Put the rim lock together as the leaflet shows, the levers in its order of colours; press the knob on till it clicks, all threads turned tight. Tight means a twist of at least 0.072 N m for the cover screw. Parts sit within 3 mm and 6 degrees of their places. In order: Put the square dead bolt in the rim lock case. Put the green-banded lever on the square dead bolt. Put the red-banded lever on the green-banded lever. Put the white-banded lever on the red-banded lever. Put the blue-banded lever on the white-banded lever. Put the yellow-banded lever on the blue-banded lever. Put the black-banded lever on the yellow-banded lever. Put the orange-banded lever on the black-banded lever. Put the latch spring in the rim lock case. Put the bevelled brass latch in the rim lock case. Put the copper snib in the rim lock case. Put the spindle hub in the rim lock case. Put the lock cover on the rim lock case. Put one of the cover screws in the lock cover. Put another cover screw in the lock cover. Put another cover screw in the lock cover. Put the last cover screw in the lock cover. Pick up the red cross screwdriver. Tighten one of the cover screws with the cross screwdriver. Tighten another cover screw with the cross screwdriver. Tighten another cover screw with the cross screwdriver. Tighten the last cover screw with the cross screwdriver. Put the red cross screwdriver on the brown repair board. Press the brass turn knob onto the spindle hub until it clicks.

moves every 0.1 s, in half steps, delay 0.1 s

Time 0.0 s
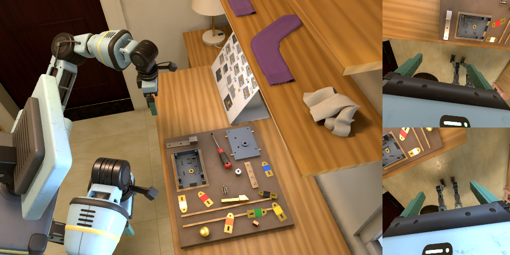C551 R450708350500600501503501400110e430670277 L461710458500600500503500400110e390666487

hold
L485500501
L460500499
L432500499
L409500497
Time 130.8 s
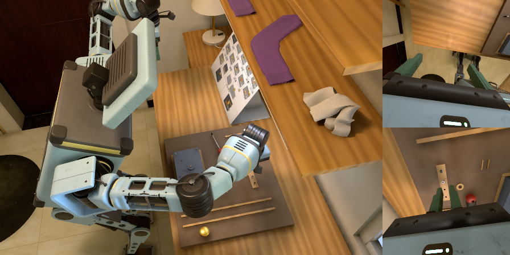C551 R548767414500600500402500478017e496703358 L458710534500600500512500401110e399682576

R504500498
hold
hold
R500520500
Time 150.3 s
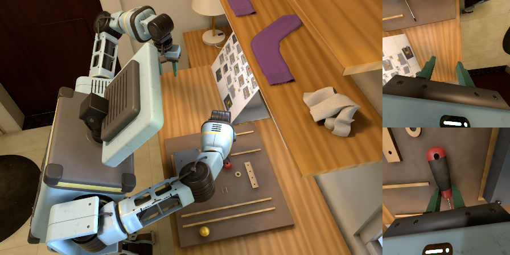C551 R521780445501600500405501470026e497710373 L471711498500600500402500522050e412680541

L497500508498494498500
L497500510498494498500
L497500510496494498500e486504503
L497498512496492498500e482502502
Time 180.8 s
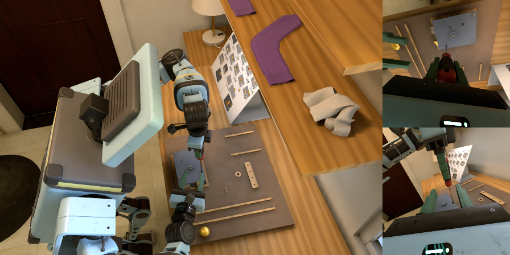C551 R494736396521505598598500479046e461729269 L499736417501600501513499599033e481695491

L500498500500384500500
L500500500500386498500e492476501
L500500500500386498500
L500498500500384500500e490472499
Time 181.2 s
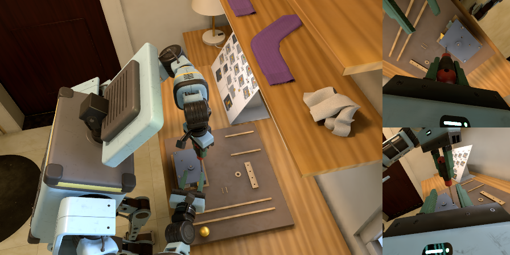C551 R494736396521505598598500479046e461729269 L500737417501600501433500574033e480690491

L502500500498386500500
L500500500500388500500
L500500500500390500500
L500498500500392500500
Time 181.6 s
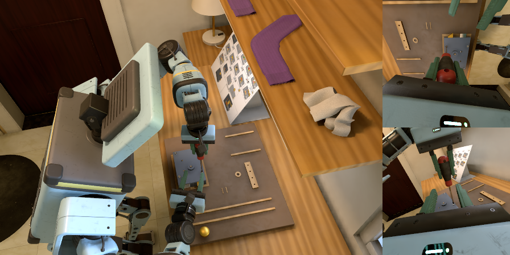C551 R494736396521505598598500479046e461729269 L500737417501600501400501497033e478685491

L500498500498390500500
L502500500500388500500e490476497
L500500500500386500500
L500498500500384500500e484468496
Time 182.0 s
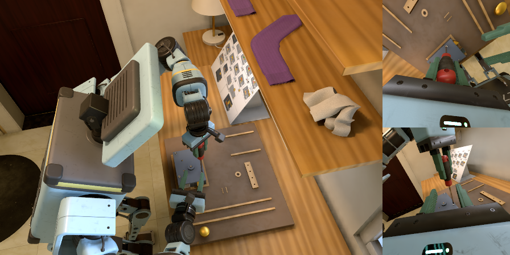C551 R494736396521505598598500479046e461729269 L500737417500600501435501424033e476681491

L500500502498384500500
L500498500500384498500
L500498500500384500500e483466492
L500502500498404500500
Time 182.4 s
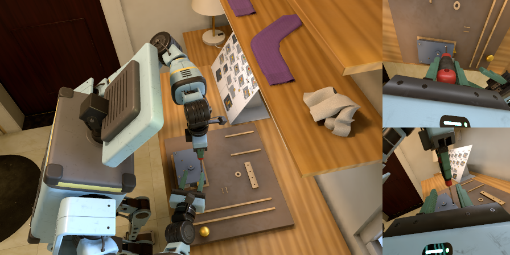C551 R494736396521505598598500479046e461729269 L500736417500600501517501401033e473674490

L500508500500448500500
L500510502e506510503
L500506500
hold
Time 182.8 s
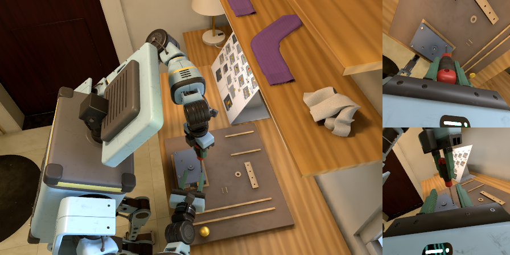C551 R494736396521505598598500479046e461729269 L500737417500600501558500419033e472671489

hold
L500506500500536500500
L500506500500574500500
L502506500500598500500e513528509
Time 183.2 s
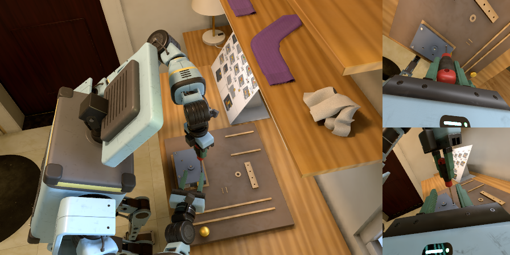C551 R494736396521505598598500479046e461729269 L500737417500600501550500413033e473673489

L502506500500614502500
L502506500500620500500e515534508
L500506500500620500500
L500506500500620500500e512528505
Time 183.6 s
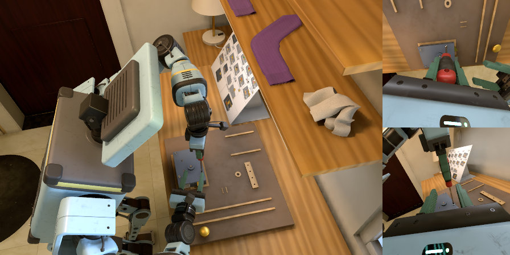C551 R494736396521505598598500479046e461729269 L500737417500600501472501404033e476679490

L500506500500620500500
L500506500500620500500
L500506500500622502500e512530499
L500506500500622502500
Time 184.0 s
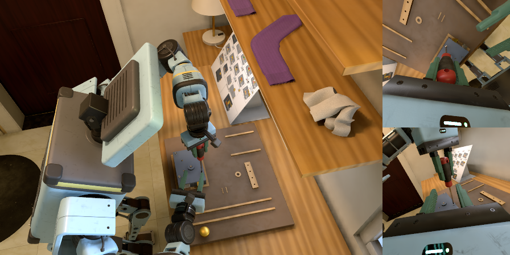C551 R494736396521505598598500479046e461729269 L500737417501600501408501461033e478686491

L500506500500620500500e508524503
L500506500500620500500
L500506500500620500500
L500506500500622500500e508526499
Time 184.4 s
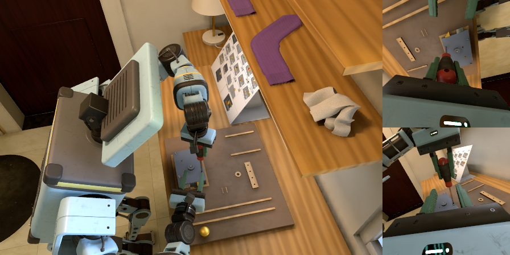C551 R494736396521505598598500479046e461729269 L500737417501600501412500548033e480691491

L500506500500622500500
L500506500500620500500e506524501
L500506500500620500500
L500506500500620502500e504518500
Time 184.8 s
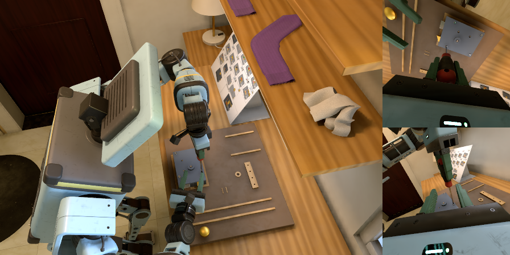C551 R494736396521505598598500479046e461729269 L499737417501600501483499599033e482695491

L500506500500622500500
L500506500500622500500
L502504500500612502500e504520502
L502500500500570502500
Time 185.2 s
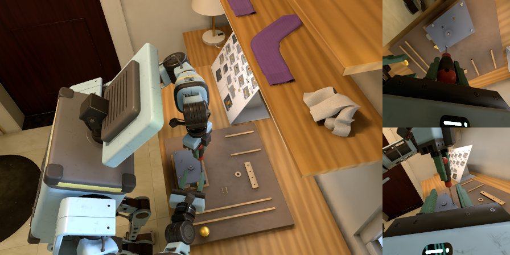C551 R494736396521505598598500479046e461730269 L499737417502600501567498574033e483700491

L500494500500518500500
L500492500498456500500
L500494500498410500500
L500498500500390500500e496482500
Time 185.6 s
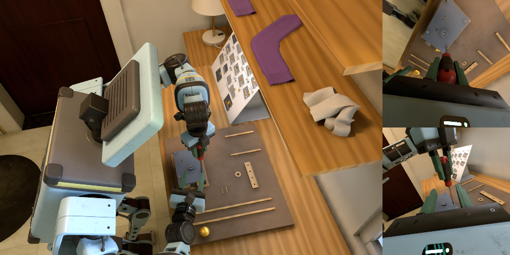C551 R494736396521505598598500479046e461729269 L499737417501600500577499563033e483700491

L500500500500386500500
L500498500500384500500e494476501
L500500500500384500500
L500500500500386500500
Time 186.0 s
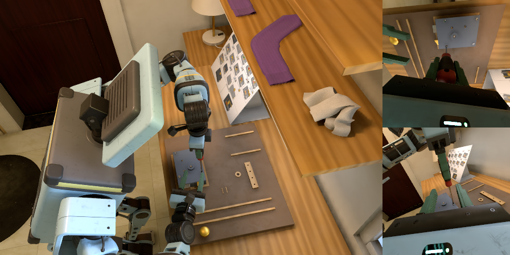C551 R494736396521505598598500479046e461729269 L499737417501600500503500600033e482696491

L500500500500386500500e494478497
L502498500500384500500
L500498500500384500500e492474499
L500500500500386500500
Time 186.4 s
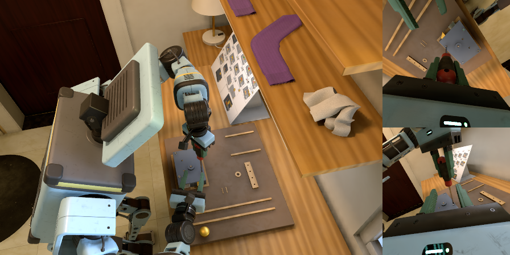C551 R494736396521505598598500479046e461729269 L500737417501600501425500566033e480691491

L500500500500386500500e490472499
L500500500500386500500
L500498500500386500500
L500498500500384500500e490474499
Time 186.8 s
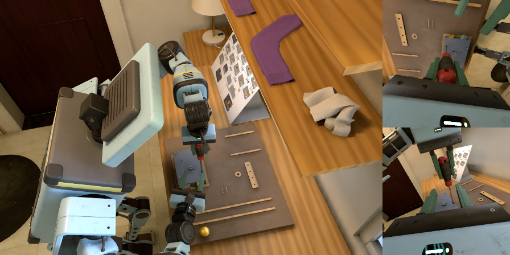C551 R494736396521505598598500479046e461729269 L500737417500600501401501486033e478686491

L500498500500384500500
L502500500500386500500e486470497
L500502502500386500500
L500498502500384498500
